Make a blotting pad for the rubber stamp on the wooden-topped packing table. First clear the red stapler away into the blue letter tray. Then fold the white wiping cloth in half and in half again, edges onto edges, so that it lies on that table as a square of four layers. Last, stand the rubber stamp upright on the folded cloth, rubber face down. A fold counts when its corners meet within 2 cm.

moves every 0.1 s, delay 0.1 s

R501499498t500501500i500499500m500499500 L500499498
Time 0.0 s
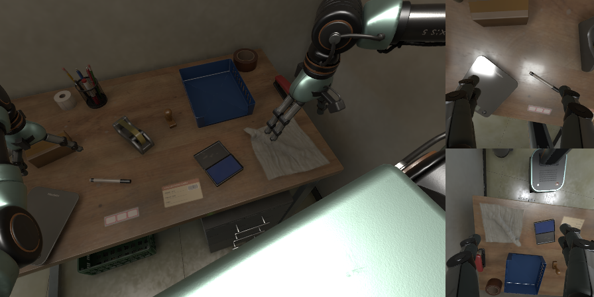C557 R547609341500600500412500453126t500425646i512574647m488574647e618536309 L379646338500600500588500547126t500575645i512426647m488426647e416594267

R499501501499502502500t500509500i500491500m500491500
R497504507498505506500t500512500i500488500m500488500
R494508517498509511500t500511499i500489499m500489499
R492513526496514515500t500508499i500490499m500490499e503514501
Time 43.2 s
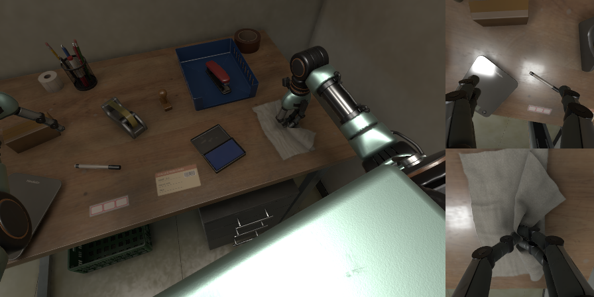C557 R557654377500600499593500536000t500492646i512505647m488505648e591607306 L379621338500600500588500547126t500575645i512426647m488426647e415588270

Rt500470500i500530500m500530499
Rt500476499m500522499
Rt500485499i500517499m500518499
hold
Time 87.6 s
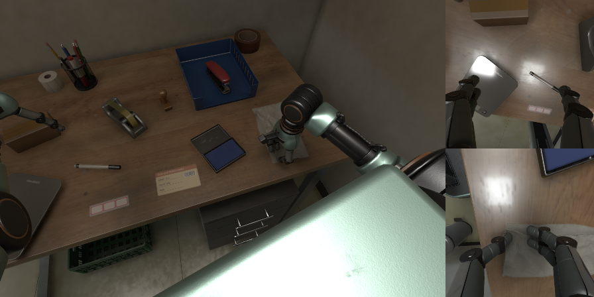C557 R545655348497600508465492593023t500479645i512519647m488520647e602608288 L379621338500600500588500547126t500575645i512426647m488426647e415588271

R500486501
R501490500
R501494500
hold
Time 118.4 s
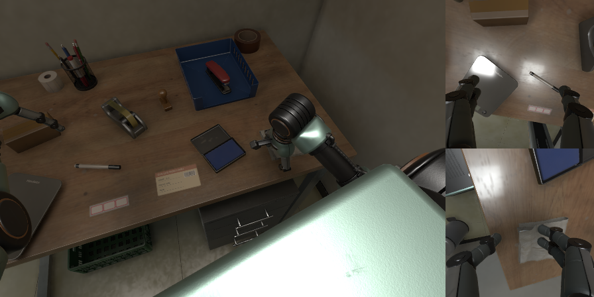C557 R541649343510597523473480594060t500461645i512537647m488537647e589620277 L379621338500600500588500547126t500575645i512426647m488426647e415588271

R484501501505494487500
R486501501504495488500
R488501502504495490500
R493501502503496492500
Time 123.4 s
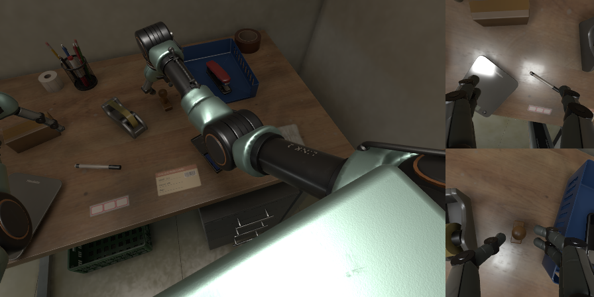C557 R451637401481591536574489566045t500468645i512531646m488531646e509592315 L379621337500600500588500547126t500575645i512426647m488426647e415588270

R500518501
R501514500
R501507499
hold
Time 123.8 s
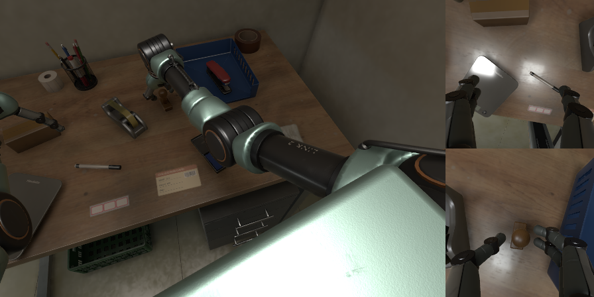C557 R450645402481591536574489566045t500468645i512531646m488531646e509591316 L379621337500600500588500547126t500575645i512426647m488426647e415588270

hold
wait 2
Rt500503500i500497500m500496500
Rt500504500i500496500m500495500
Rt500504500i500496500
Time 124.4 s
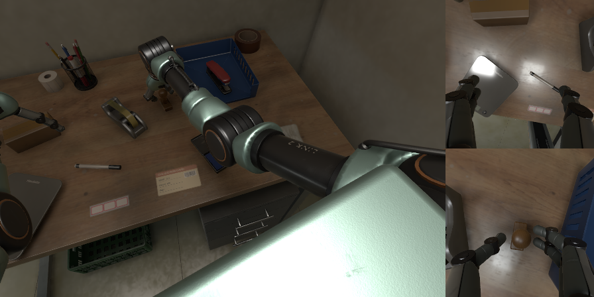C557 R450646402481591536574489566042t500470645i512529646m488529646e509591316 L379621337500600500588500547126t500575645i512426647m488426647e415588270

Rt500504500i500496500m500495500
Rt500504500i500496500m500496500
Rt500504500i500496500m500496500
Rt500504500i500496500m500496500
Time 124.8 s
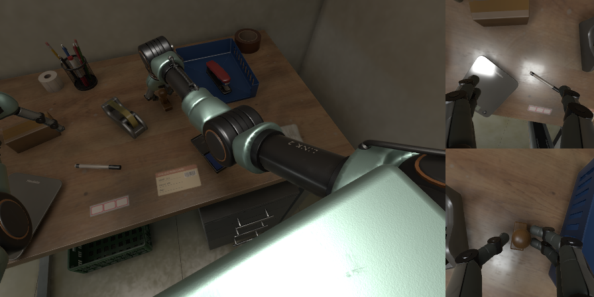C557 R450646402481591536574489566032t500475645i512524646m488523646e509591316 L379621337500600500588500547126t500575645i512426647m488426647e415588270

Rt500504500i500496500m500496500
Rt500504500i500496500m500496500
Rt500504500i500496500m500496500
Rt500499500i500496500m500501500
Rt500502499i500499499m500498499
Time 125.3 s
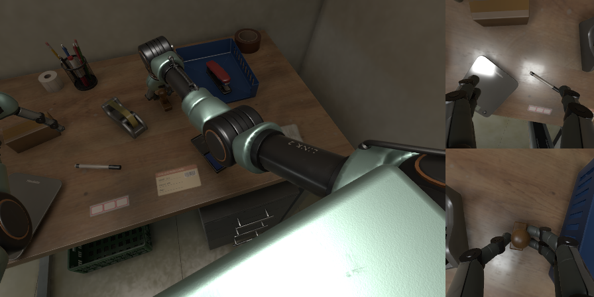C557 R450646402481591536574489566024t500479645i512520646m488520647e509591316 L379621337500600500588500547126t500575645i512426647m488426647e415588270

Rt500509497i500495498m500493498
Rt500514495i500492497m500490497
hold
Ri500491497m500490497
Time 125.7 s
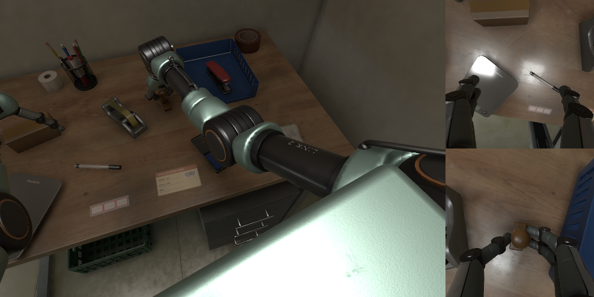C557 R450646402481591536574489566021t500480645i512519646m488519646e509591316 L379621337500600500588500547126t500575645i512426647m488426647e415588270

Ri500490497
hold
Rt500512496m500489497
R501497499
R501490499t500513495i500490497m500489496
R502480499
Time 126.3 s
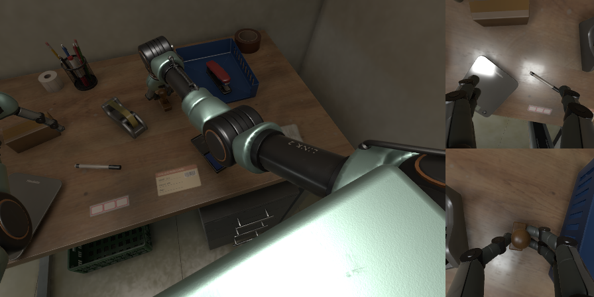C557 R450645402481591536574489566021t500481645i512519646m488518646e509591316 L379621337500600500588500547126t500575645i512426647m488426647e415588270

R502466498
R503456497500501500500
R506450496
R512452493500502500500
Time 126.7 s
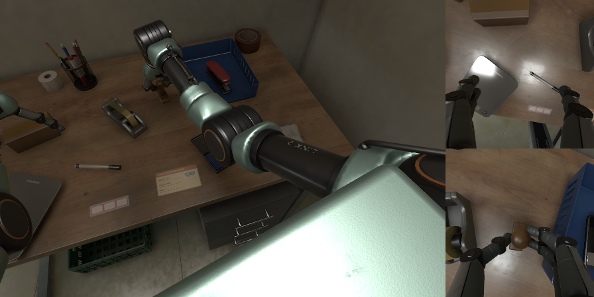C557 R450633402481591537575489566021t500481644i512519646m488518646e508590316 L379621337500600500588500547126t500575645i512426647m488426647e415588270

R526468488499504500500
R540486482499506500500
R548500478499507500500
R550504477499508500500
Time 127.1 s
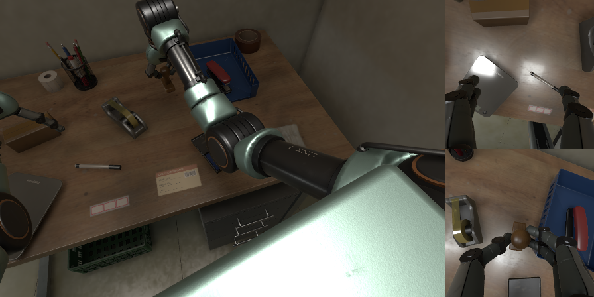C557 R460619398483591537578490562021t500481644i512519646m488518646e511596314 L379621337500600500588500547126t500575645i512426647m488426647e415588270

R549506478499508499500
R548506478500507499500
R549507478500507499500
R549507478499508499500
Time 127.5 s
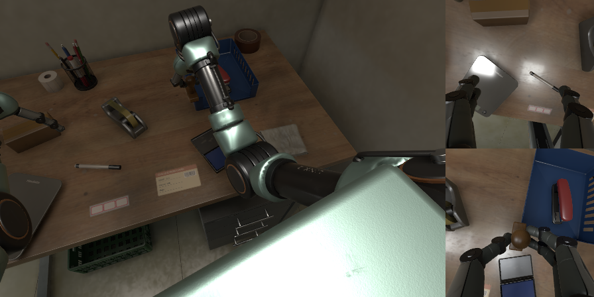C557 R480621389487591538584490553021t500481644i512519646m488518646e521609306 L379621337500600500588500547126t500575645i512426647m488426647e415588270

R550507478499508499500
R549506478500507500500
R549506478500507500500
R548506478500507500500
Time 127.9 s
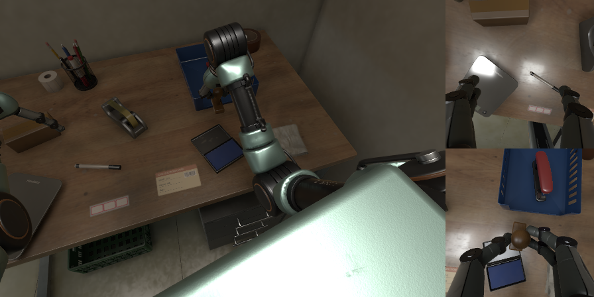C557 R498624381491592539589490545021t500481644i512519646m488518646e537619301 L379621337500600500588500547126t500575645i512426647m488426647e415588270

R548506478499508499500
R548505478500508500500
R549505478500508500500
R548505478500507500500
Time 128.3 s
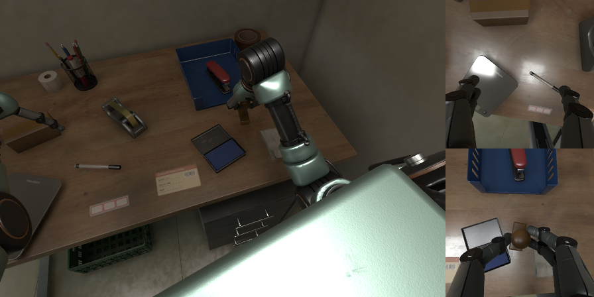C557 R521627371496591540594490533021t500481644i512519646m488518646e562622297 L379621338500600500588500547126t500575645i512426647m488426647e415588271

R542505481500506500500
R535504484500505500500
R530504486500505500500
R528510487500504500500
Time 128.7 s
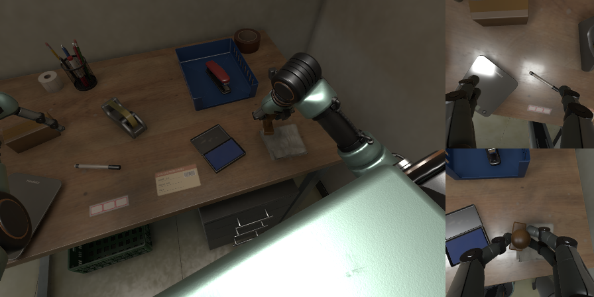C557 R537629364499591541596489526021t500481644i512519646m488518646e596610295 L379621338500600500588500547126t500575645i512426647m488426647e414588271

R527518487500503500500
R521520489500502500500
R512518493
R505513497
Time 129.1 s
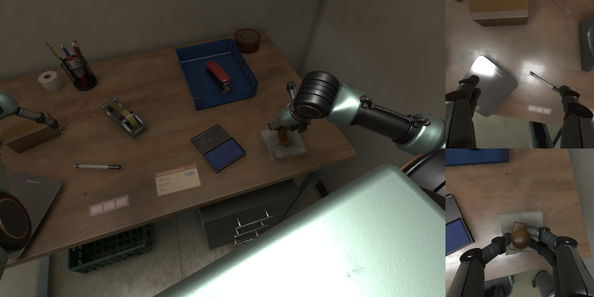C557 R549636358501591541597489520021t500481644i512519646m488518646e618584296 L379621338500600500588500547126t500575645i512426647m488426647e414588271

hold
hold
hold
hold
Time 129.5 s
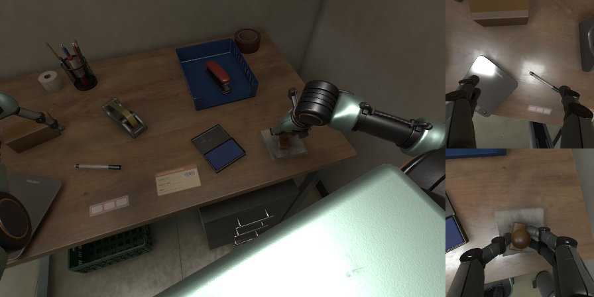C557 R550640358501591541597489520021t500481644i512519646m488518646e618585294 L379621338500600500588500547126t500575645i512426647m488426647e414588271

hold
hold
R500498498
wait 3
R500503499
R500507499
R501509498
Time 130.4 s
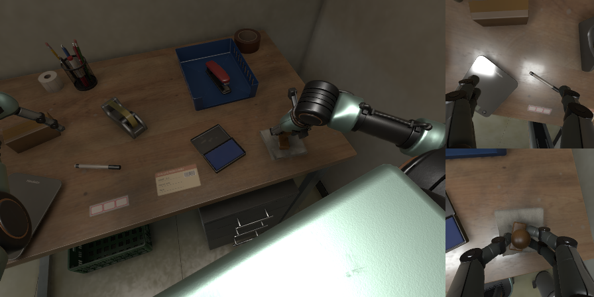C557 R550641358501591541597489520021t500481644i512519646m488518646e618586293 L379621338500600500588500547126t500575645i512426647m488426647e414588271

R501508498
R501505498
hold
R500499499
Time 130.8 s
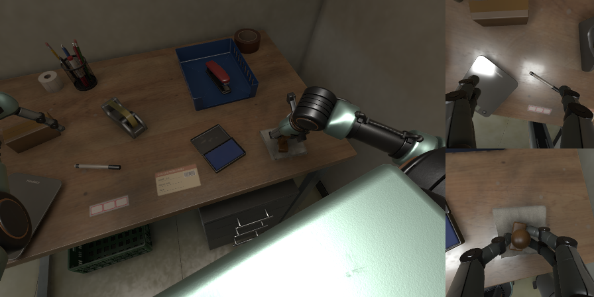C557 R550644358501591541597489520021t500481644i512519646m488518646e616591290 L379621338500600500588500547126t500575645i512426647m488426647e414588271

hold
hold
Rt500510497i500492498m500492497
Rt500503499i500497499m500497499
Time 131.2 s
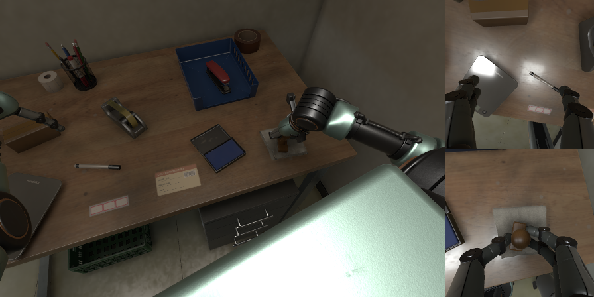C557 R550644358501591541597489520021t500481644i512519646m488518646e616592290 L379621338500600500588500547126t500575645i512426647m488426647e414588271

Rt500499500i500501500m500501500
Rt500498500i500502500m500502500
Rt500497500i500503500m500503500
Rt500496500i500504500m500504500
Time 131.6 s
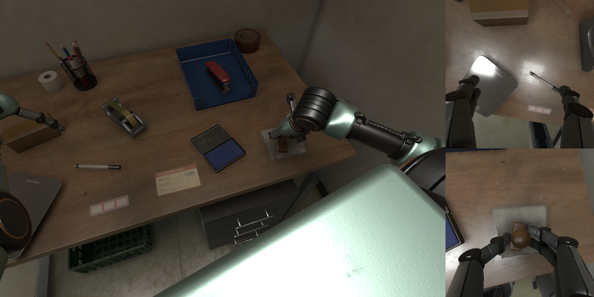C557 R550644358501591541597489520025t500478645i512521646m488520646e616592290 L379621338500600500588500547126t500575645i512426647m488426647e414588271

Rt500489500i500511500m500512500
Ri500511500
Rm500508500
Rt500497500
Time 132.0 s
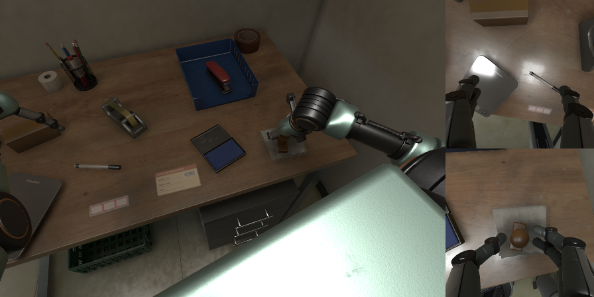C557 R550644358501591541597489520045t500468645i512531646m488531646e616592290 L379621338500600500588500547126t500575645i512426647m488426647e414588271

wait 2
R500498498
R500492497
R500485496
R500479495
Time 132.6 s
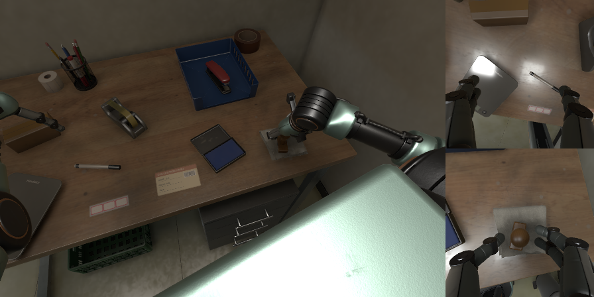C557 R550643357501591541597489520049t500467645i512533646m488532646e617590291 L379621338500600500588500547126t500575645i512426647m488426647e414588271

R500475494499500499500
R501470495496501498500
R500466497494501498500
R500463498493501498500
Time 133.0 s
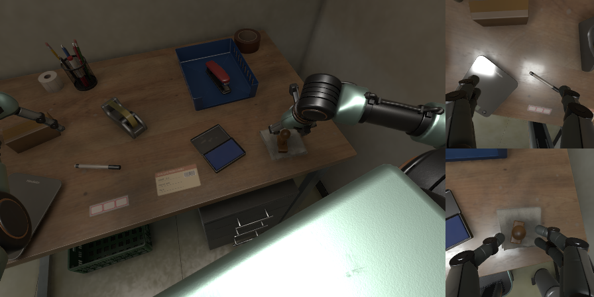C557 R550634356503592539597488520049t500467645i512533646m488532646e620574300 L379621338500600500588500547126t500575645i512426647m488426647e414588271

R501465498492501497500
R501472498493501497500
R500482497496500499500
R501489498498500499500
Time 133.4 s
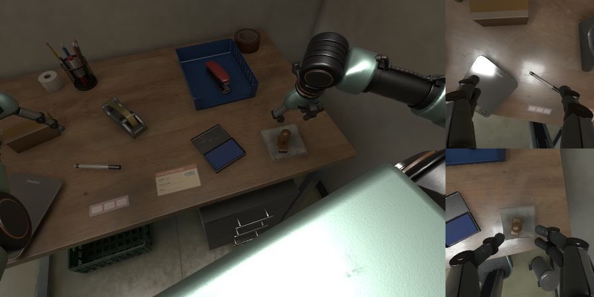C557 R550620355507595529597487520049t500467645i512533646m488532646e617574305 L379621338500600500588500547126t500575645i512426647m488426647e415588271

hold
R501498498
hold
hold
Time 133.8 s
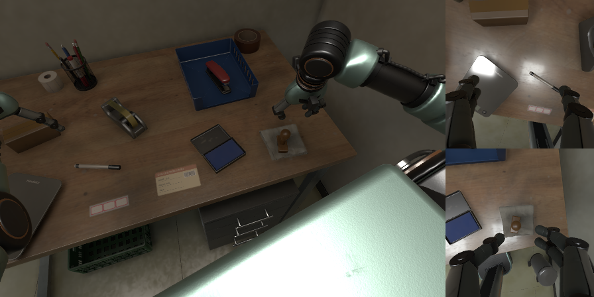C557 R550617355508596527597487520049t500467645i512533646m488532646e616576306 L379621338500600500588500547126t500575645i512426647m488426647e415588271

hold
hold
hold
hold
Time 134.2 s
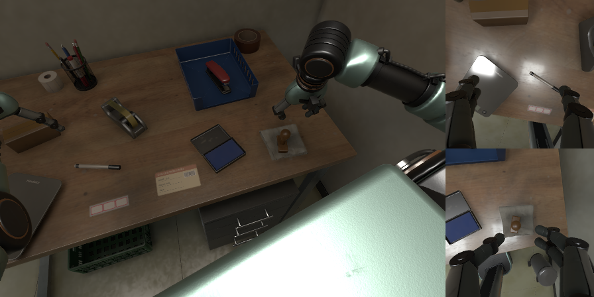C557 R550617355508596527597487520049t500467645i512533646m488532646e616576306 L379621338500600500588500547126t500575645i512426647m488426647e414588271

hold
hold
hold
hold
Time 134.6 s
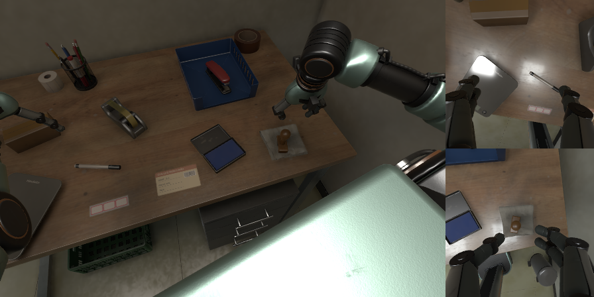C557 R550617355508596527597487520049t500467645i512533646m488532646e616576306 L379621338500600500588500547126t500575645i512426647m488426647e414588271

done
